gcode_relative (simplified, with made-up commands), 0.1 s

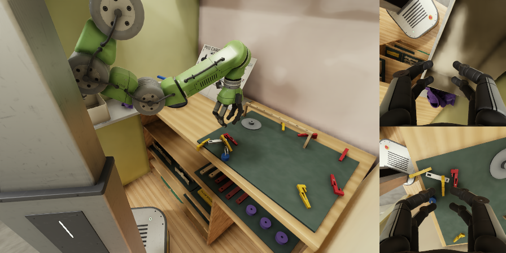R 148 -517 136, 0 -1 -100, 39 -92 0, 27, tips 18 -21 146, 18 21 147, -18 21 146, -18 -22 146. L 364 144 155, 10 -7 -99, 56 83 0, 38, tips 18 27 147, 18 -27 147, -18 -27 147, -18 27 147. Base. Camera -445 -316 558, 80 -7 -60, -9 -100 0

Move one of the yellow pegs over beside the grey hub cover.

T1 G91 G1 X0.3 Y-1.1 Z-0.7 A0.1 B0.0 C0.0 S26.1
T2 G91 G1 X0.3 Y-1.1 Z0.1
M100 (base) 0.1 -0.5 0.0
